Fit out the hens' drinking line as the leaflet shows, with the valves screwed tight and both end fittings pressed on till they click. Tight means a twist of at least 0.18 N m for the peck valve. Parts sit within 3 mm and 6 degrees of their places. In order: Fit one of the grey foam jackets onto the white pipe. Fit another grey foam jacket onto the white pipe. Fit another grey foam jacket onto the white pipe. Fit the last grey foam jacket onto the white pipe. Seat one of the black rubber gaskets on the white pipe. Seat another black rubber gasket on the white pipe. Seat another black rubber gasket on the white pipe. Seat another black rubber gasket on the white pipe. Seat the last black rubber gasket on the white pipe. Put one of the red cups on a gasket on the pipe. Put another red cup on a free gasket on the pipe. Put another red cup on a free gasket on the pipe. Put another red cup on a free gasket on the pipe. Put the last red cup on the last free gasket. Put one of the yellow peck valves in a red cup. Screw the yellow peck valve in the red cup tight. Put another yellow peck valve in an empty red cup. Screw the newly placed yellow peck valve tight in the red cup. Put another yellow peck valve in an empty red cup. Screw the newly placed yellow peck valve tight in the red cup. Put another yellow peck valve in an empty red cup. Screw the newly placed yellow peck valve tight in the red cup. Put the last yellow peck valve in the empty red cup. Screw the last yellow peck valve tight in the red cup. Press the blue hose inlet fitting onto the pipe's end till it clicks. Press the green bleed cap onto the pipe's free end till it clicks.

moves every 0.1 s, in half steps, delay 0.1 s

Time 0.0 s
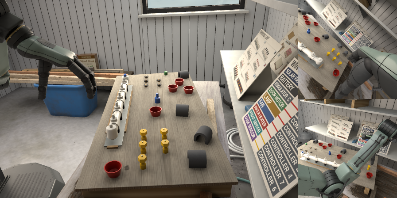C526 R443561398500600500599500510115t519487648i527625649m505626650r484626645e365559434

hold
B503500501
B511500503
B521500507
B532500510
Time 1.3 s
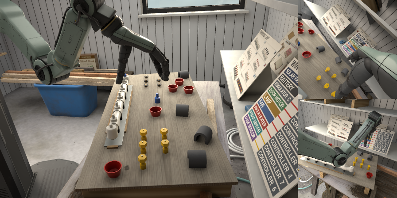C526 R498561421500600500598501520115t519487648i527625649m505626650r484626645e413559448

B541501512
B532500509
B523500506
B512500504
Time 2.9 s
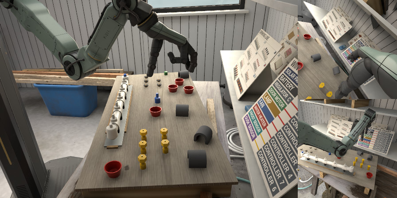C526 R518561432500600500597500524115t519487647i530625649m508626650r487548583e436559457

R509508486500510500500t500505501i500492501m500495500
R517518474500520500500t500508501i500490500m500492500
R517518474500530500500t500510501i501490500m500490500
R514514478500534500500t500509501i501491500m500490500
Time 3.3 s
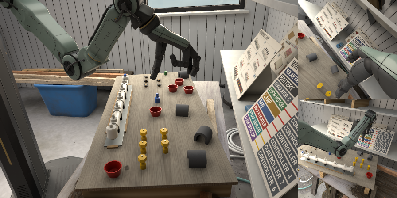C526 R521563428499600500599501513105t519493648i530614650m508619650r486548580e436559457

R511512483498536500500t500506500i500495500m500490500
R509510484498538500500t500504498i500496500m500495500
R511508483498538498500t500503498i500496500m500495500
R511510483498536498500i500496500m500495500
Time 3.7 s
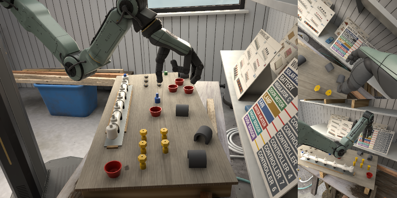C526 R523566424499600500599501485086t520502649i531607650m508608650r486548579e436561459

R509512486500536500500t500505500m500496500
R509510486500538500500m500499500
R511510485498538500500t500510501i500495500m500496500r500501498
R511510485498536500500t500501500i500499500m500499500r501500500
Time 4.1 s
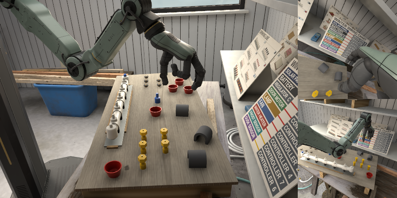C526 R525568420499600501590501457077t520508649i531603650m508604650r486548579e437562463

R511510483498536500500t500499500i500501500
R511510483498536498500m500502500r500500501
R509510486500536498500
R509510486500536500500
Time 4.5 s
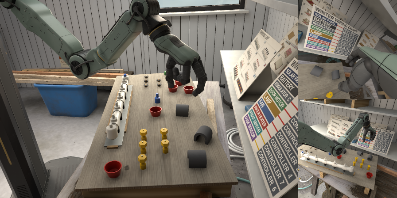C526 R528570416500600500575500434076t520509649i531603650m508603650r487548579e439562465

R511510485498536500500
R511510483498538500500
R511510483498538500500
R511510485498536500500
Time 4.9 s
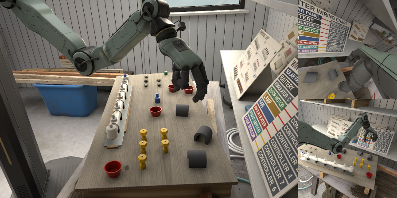C526 R530573413500600500553500415076t520508649i531603650m508604650r486549579e442559467

R509510486500536500500
R509510484500536500500
R511510483498536500500
R511510485498536500500
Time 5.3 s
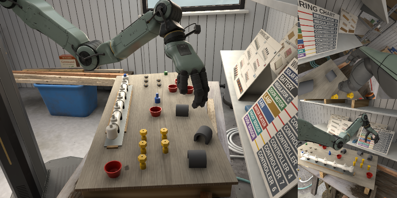C526 R532575409500600500527500404076t520508649i531603650m508604650r486549579e447554468

R512512483498536500500
R513514476500534500500
R518518469500526500500
R521520466500518500500
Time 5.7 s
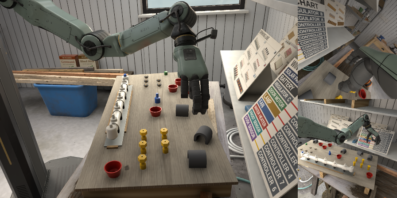C526 R535578404500600500500500400076t520508649i531603650m508604650r486549579e453545467

R514512478
R505502493498502498500
hold
hold
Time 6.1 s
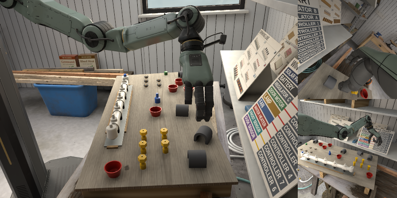C526 R537580400500600500494500400076t520508649i531603650m508604650r486549579e457536465

hold
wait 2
R500500500
hold
hold
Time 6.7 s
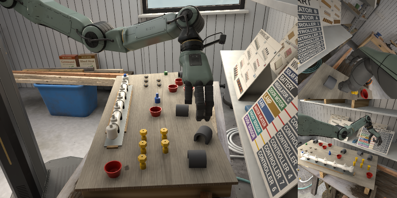C526 R537580400500600500494500400076t520508649i531603650m508604650r486549579e457537465

hold
R500506500e502504500
R500518500e502516500
R500532500e500530500
R500544500e500538500
R500548500e500540500
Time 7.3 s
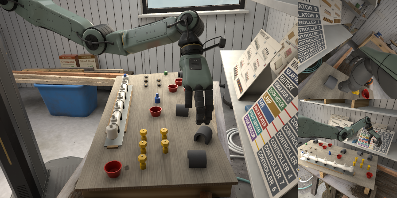C526 R537585400500600500494500400076t520508649i531603650m508604650r486549579e456540465

R500542502e500538500
R500534502e500536500
R500534500e500536500
R500534500e500538500
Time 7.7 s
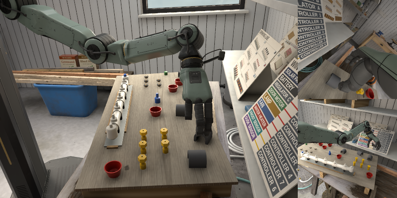C526 R538594401500600500494500400076t520508649i531603650m508604650r486549579e456549465

R500536500e500540500
R500542500e500540500
R498542500e500540500
R498536500e500538500
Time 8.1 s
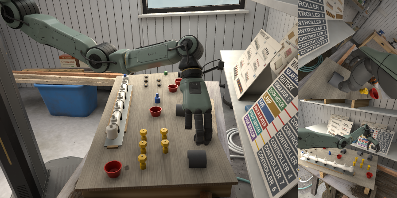C526 R538603400500600500494500400076t520508649i531603650m508604650r486549579e456557465

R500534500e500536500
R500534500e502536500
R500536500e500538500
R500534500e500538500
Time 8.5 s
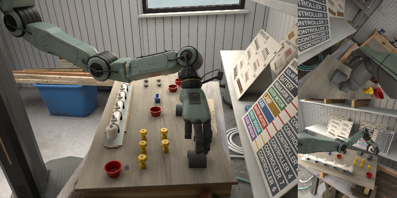C526 R537611400500600500494500400076t520508649i531603650m508604650r486549579e456566465

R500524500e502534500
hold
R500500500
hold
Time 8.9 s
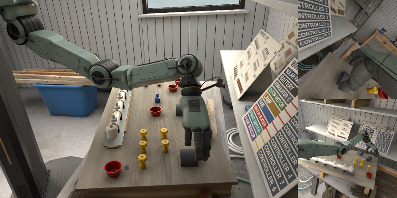C526 R538616400500600500494500400076t520508649i531603650m508604650r486549579e457572465

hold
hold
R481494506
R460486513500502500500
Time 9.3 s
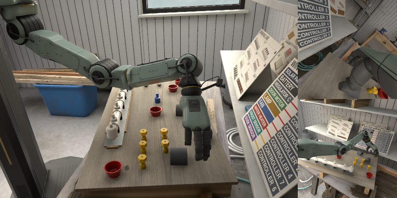C526 R538616400500600500494500400076t520508649i531603650m508604650r486549579e457572465

R442484517500504500500
R437484519500506502500
R448502514
R467518510
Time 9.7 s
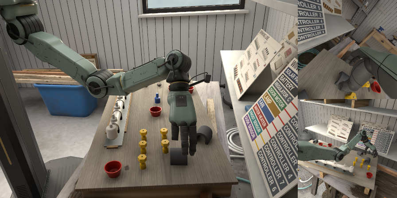C526 R526613404501600499492499400076t520508649i531603650m508604650r486549579e450585467

R483520506
hold
hold
hold
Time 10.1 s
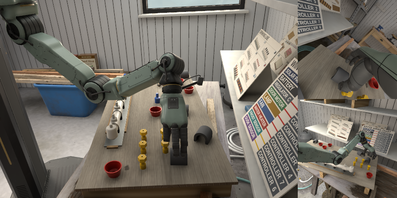C526 R522616405500600500491500400076t520508649i531603650m508604650r486549579e447590468

R498528498t500503500i500497500m500497500
R498552498t500505500i500495500m500495500
R498552498i500495500m500495500
R500536500t500504500i500495500m500495500
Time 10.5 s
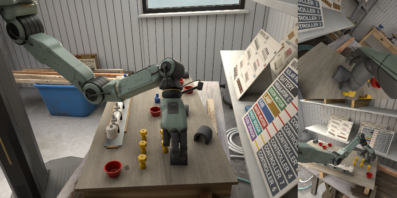C526 R521621405499600500491500400071t520511649i531600650m508601650r486549579e445592469

R498520500t500504500i500495500m500495500
Rt500504500i500495500m500495500
R500500500t500504500i500495500m500495500
Rt500504500i500495500m500495500
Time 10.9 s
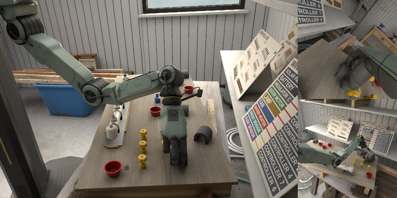C526 R521626405499600500491500400059t520516649i531594650m508595650r486549579e444593469

Rt500504500i500495500m500495500
Rt500504500i500495500m500495500
Rt499500500i500499500m500499500
Rt500505499i500498499m500499499r500500499
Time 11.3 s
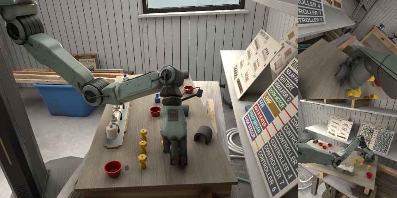C526 R521626405499600500491500400051t520519649i531589650m508589650r486549579e444593469

Rt501511499i499496499m500497499r500500497
Rt501514498i499494499m500495498r500500496
Rt501512498
Rt501512498i500492499m500493498r500500497
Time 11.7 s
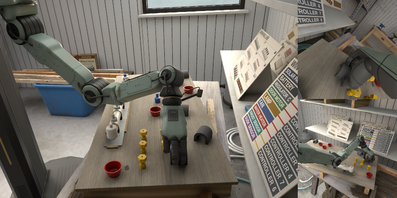C526 R521626405499600500491500400048t520521649i530588650m508589650r486549577e444593469

Rm500493499r500500497
Ri499492499r500500497
R500496500t500511498r500501497
R500478502t500512498m500494499r500501497
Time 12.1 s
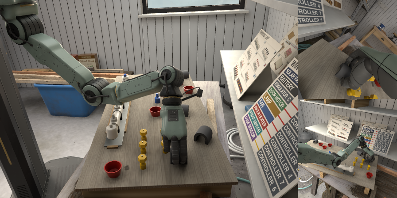C526 R521626405499600500491500400044t520523648i531586650m508586649r486549573e444593469

R501454504
R500430518502496500500t501512499i500494499r500501497
R498418535502490500500
R497428560500482500500i500493499m499494499r500501498
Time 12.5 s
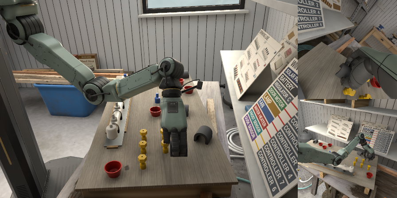C526 R521617407500600500492500400040t520525648i530584650m508585649r486550569e446591469

R498448582500476500500t501511498i499492499m499493498r500501499
R499472595500472502500
R498488599500468502500
R496494599500464502500
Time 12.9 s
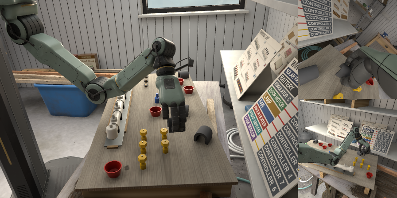C526 R521605423501600500509500400038t520526648i530583650m508583649r486551567e445595476

R496496597500464502500
R498496597502464502500
R498496597502464502500
R498496597502464502500
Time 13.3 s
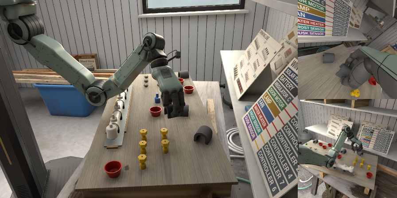C526 R520603445500600499536499407036t520527648i530582650m508582649r486551567e441602486

R498496597502464500500
R498496597502464500500
R497496595500466502500t501512498i500493499m500495499
R497496595500466502500
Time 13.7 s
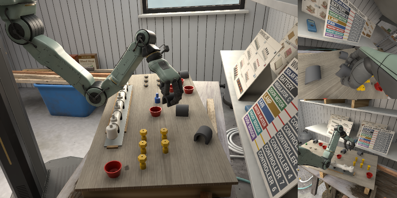C526 R520602466501600500560499420036t520527648i530582650m508582649r486551567e438607494

R498496597502464502500
R498494597502464500500
R497494595502464500500
R497496595502464502500
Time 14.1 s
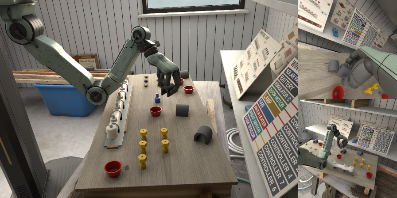C526 R520601487500600499579499439035t520527648i531581650m508582649r486551567e436609502

R497496595502466502500
R497496595502466500500
R497494595502464500500
R498494597500464500500
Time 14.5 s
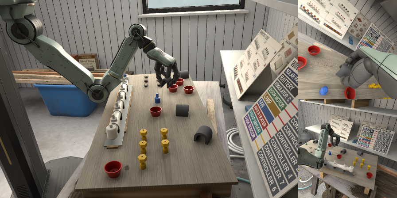C526 R519600509500600500593500462035t520527648i531581650m508582649r486551567e435609509

R498494597500466500500
R498494599502470500500
R499494601502474500500
R499494603502480502500
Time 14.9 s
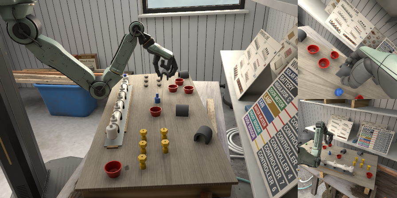C526 R518599531500600499599500487035t520528648i531581650m508582649r486551567e435608517

R499494601502486502500
R497494585502492500500
R498496564
R499498533
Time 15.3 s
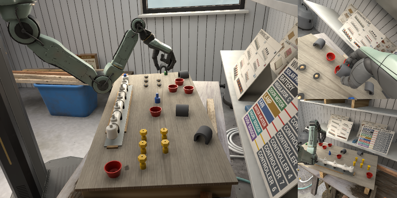C526 R518598552499600500600501499035t520528648i531581650m508582649r486551567e436605527

R498500511
R500500500
hold
hold
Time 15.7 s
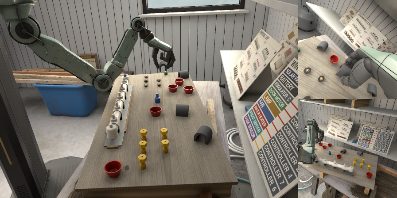C526 R518597557500600500600500499035t520528648i531581650m508582649r486551567e435604529

hold
B498500500
B490500500
B478500500
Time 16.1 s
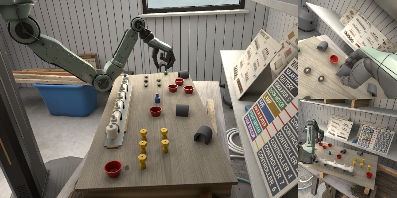C526 R518597556500600500600500499035t520528648i531581650m508582649r486551567e435604529

B467500499
B458500499
B451500499
B447500500
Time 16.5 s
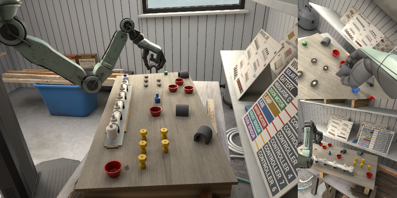C526 R502597552500600500600500499035t520528648i531581650m508582649r486551567e422604526

B445500500
B444500500
B447500500
B453500500
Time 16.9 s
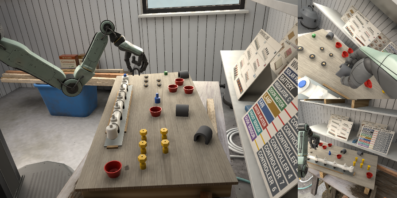C526 R478597546500600500600500499035t520528648i531581650m508582649r486551567e399604520

B461500500
B470500500
B481500500
hold
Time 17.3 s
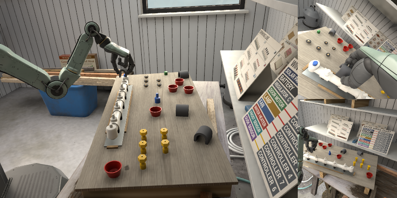C526 R463597543500600500600500499035t520528648i531581650m508582649r486551567e381604516

hold
hold
hold
hold
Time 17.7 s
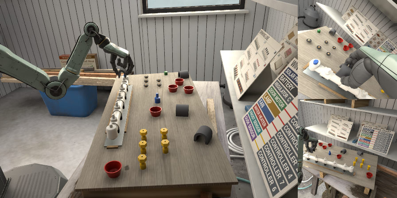C526 R463598542500600500600500499035t520528648i531581650m508582649r486551567e379604515

Ri499493498m500496499
hold
hold
hold
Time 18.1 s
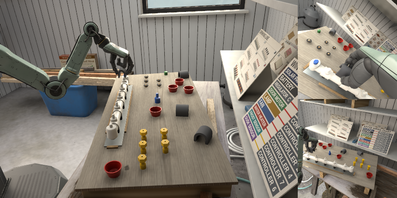C526 R462597543500600500600500499035t520528648i531581650m508582649r486551567e380604515

R498520500
R498542500
R498548500
R500540500
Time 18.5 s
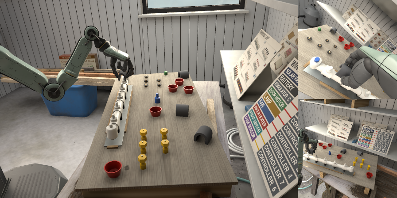C526 R462603543500600500600500499035t520528648i531581650m508582649r486551567e377607514

R500522500
R498508498
hold
R500498500
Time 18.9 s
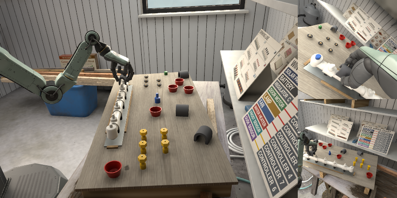C526 R462608542500600500600500499035t520528648i531581650m508582649r486551567e374609513

hold
hold
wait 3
R498516500500500498500
R498532500501500494500
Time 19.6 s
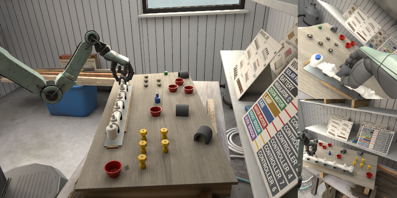C526 R462607543500600500600500499035t520528648i531581650m508582649r486551567e374609513

R498530500
R498522500
R500520500
R500522500
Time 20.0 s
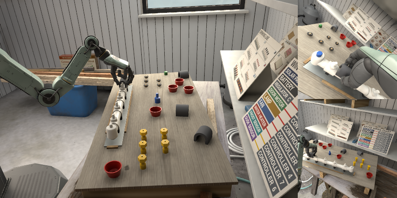C526 R462613543503600500600497499035t520528648i531581650m508582649r486551567e370613512

R500526500
R500532500
R500538498
R500544498
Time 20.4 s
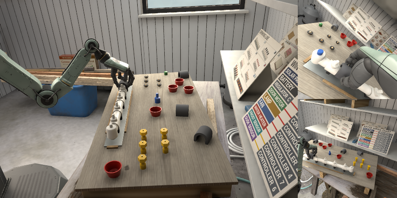C526 R462616543504600501600496499038t520525648i531582650m508583649r486551567e368614511

R500540498498502502500i499493499m500493499
hold
R498514500
hold
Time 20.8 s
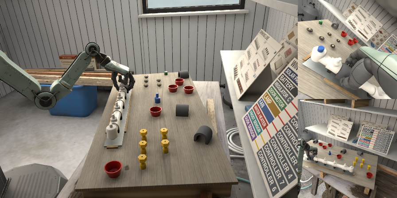C526 R462620543504600501600496498043t519523649i531584650m509585650r486551567e366615510

R498512500t501513498i499493498m499493498
R498508500498496502500t500505499i500497499m500497499
R498506500t500501500i500499500m500499500
R498506500500496500500t500501500i500499500m501500500
